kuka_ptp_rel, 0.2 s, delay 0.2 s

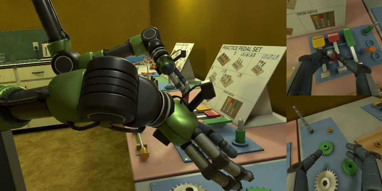R joints 21 -1 100 53 -68 53, 613 -319 114, 75 -14 -65, -18 -98 0, 59, tips 0 -39 145, 12 37 146, -12 37 146. L joints 2 6 101 45 -85 71, 607 147 125, 54 -8 -84, -17 -99 -1, 14, tips 0 15 143, 12 -14 145, -12 -18 146. Torso joints 643. Base. Camera 492 -644 325, -5 97 -25, 100 3 -8

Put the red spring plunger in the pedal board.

R: GRIP(59.1)
L: PTP_REL {A1 4.76, A2 -1.66, A3 1.66, A4 -0.91, A5 0.60, A6 1.45}
L: GRIP(0.0)
